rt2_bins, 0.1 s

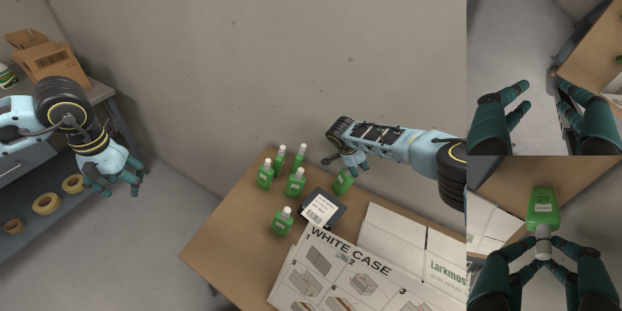R 591 -432 157, 8 -57 -82, 99 14 0, 18, tips 19 -18 130, 19 16 131, -19 4 131, -19 -6 131. L 398 253 333, 0 0 -100, 1 -100 0, 44, tips 19 30 131, 19 -30 131, -19 -30 131, -19 29 131. Base. Head 0 49. Camera 133 0 741, 66 0 -75, 0 -100 0

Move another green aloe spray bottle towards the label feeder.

0 128 128 128 128 128 128 248 128 123 131 128 133 132 128 133 133 128 123 133 124 110 128 130 130 100 158 128 127 128 128 128 128 128 129 128 128 128 128 128 128 128 128 128
